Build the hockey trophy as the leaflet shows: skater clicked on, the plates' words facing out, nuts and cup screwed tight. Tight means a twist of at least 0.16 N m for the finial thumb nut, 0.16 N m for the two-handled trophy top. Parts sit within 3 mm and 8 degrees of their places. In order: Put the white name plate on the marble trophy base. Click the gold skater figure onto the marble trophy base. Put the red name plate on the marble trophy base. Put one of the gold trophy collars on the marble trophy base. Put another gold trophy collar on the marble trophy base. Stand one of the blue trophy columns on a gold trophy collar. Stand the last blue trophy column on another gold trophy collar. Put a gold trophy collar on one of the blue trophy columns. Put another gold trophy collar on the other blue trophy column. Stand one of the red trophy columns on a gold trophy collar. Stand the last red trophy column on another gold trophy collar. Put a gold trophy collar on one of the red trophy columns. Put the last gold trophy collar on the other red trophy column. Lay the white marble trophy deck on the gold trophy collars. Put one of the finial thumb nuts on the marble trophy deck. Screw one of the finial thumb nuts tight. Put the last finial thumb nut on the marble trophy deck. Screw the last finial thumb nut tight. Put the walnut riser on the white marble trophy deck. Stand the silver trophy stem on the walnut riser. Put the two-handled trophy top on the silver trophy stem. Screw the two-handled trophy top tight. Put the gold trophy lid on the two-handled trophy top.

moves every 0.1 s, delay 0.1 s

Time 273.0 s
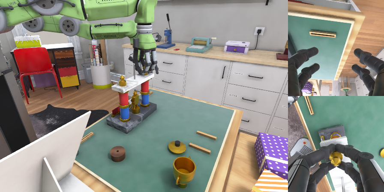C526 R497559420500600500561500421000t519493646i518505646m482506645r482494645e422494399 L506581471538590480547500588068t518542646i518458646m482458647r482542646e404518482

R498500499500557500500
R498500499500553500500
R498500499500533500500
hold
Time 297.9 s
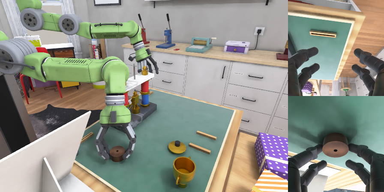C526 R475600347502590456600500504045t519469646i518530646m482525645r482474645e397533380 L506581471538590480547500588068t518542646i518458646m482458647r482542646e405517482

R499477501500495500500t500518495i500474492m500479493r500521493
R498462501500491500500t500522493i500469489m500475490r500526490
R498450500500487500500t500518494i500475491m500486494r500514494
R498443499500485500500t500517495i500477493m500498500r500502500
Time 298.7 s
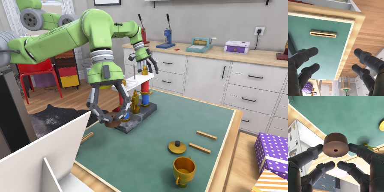C526 R475564347516590459593499535042t518471647i518529646m482511642r482488643e390527380 L506581471538590480547500588068t518542646i518458646m482458647r482542646e405517482

R503447519500474501500t500505499i500493499m500507502r500493502
R505461529500471501500i500494499m500506501r500494501
R506476539500470500500t500504499i500494499m500504501
R509490546500469500500
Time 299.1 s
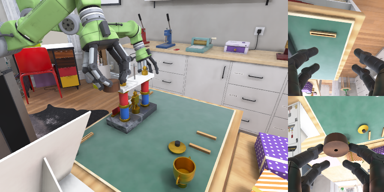C526 R477542355530590468573499568044t518471647i518530647m482521645r482479646e389521380 L506581471538590480547500588068t518542646i518458646m482458647r482542646e405517482

R511497551500469500500t500505499i500492499m500499500r500501500
R513498553500469501500t500507498i500489498m500496499r500504499
R515494553501469500500t500508498i500488498m500495499r500505499
R517490553501469500500
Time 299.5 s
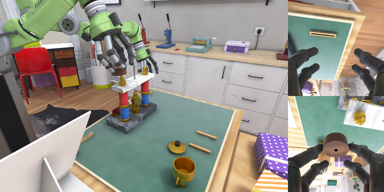C526 R481539377541590484535501594044t518471647i518530647m482522646r482478646e388521384 L506581471538590480547500588068t518542646i518458646m482458647r482542646e405517482

R517487552501469500500i500490498m500499500r500501500
R516487547501470500500t500506499i500491498m500501500r500498500
R513490538501471500500t500505499i500492498m500503500r500497501
R508494523501473499500i500493499m500504501r500496501
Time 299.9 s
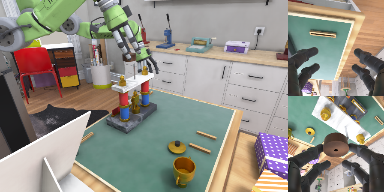C526 R488534400543590504489500599043t518471647i518530647m482519645r482481645e395517388 L506581471538590480547500588068t518542646i518458646m482458647r482542646e405517482

R503500509501476499500t500505499i500494499
R500508501501485500500i500493498m500501500r500499500
R499512499501494500500t500506499i500491498m500499500r500501500
R499509500
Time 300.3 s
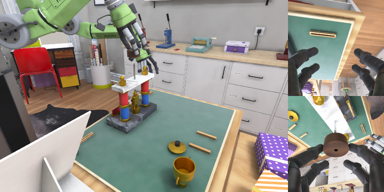C526 R491533407539590519457500590044t518471647i518530647m482523646r482477646e399516387 L506581471538590480547500588068t518542646i518458646m482458647r482542646e405517482

R499503500t500507498i500490498m500498499r500502499
hold
Rt500506499i500491498m500499500r500501500
Re499494500 Le502493500
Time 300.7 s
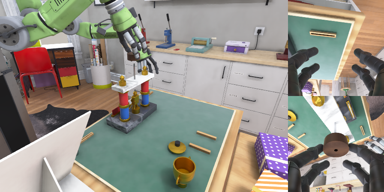C526 R491536407539590520456499590043t518471647i518530647m482521645r482479645e399517387 L506581471538590480547500588068t518542646i518458646m482458647r482542646e405517482

R499504499
R499509499499499500500
R499513500m500501500r500499500
R499512500i500492499
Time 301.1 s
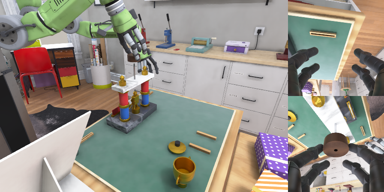C526 R491538407539590519456500590043t518470647i518530647m482521646r482479645e398517387 L506581471538590480547500588068t518542646i518458646m482458647r482542646e405515482

R498513500t500505499i500493499m500502500r500498500
R498512500
R499507500
hold
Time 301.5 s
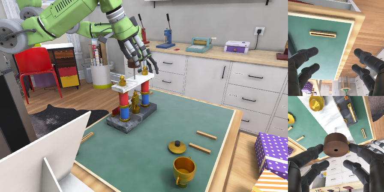C526 R491543407538590519455500590044t518470647i518530647m482522646r482478646e397519387 L506581471538590480547500588068t518542646i518458646m482458647r482542646e405515482

Rt500506499i500491498m500499500r500501500
Ri500490498m500498500r500502500
R499502500e499494500 Le502493500
R499511500i500491498e497498500
R498520500m500501500r500499500
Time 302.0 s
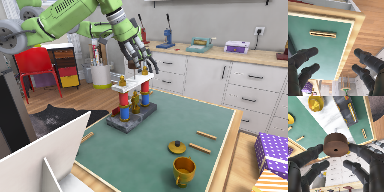C526 R491544407539590519456500590043t518470647i518530647m482521646r482479646e396519387 L506581471538590480547500588068t518542646i518458646m482458647r482542646e405515482

R498525499t500505499i500493499m500502500
R499522500i500494499m500503500r500497500
R499517500t500504499
R499511500
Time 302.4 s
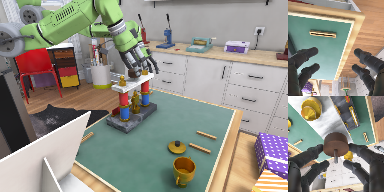C526 R491553407538590519455500590044t518470647i518530647m482523646r482478646e394522386 L506581471538590480547500588068t518542646i518458646m482458647r482542646e405514482

Rt500506499i500491498m500498500r500502500
Rt500508498i500489497m500496499r500504499
R498501500t500509498i500488497m500495499r500505499
Rt500508498i500489498
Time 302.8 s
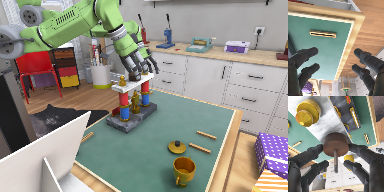C526 R491555407539590519455500590043t518470647i518529647m482522645r482478645e393523386 L506581471538590480547500588068t518542646i518458646m482458647r482542646e405514482

Rt500507498i500490498m500499500r500501500
Ri500492498m500501500r500499500
Rt500503499i500496499
Rt500500501i500499500m500501500r500499500
Rt500499500i500501500
Rt500499500i500501500m500501500r500499500
Rt500498500i500502500m500502500r500498500
Rt500497500i500503500m500503500r500497500
Rt500492500i500508500m500513501r500487501
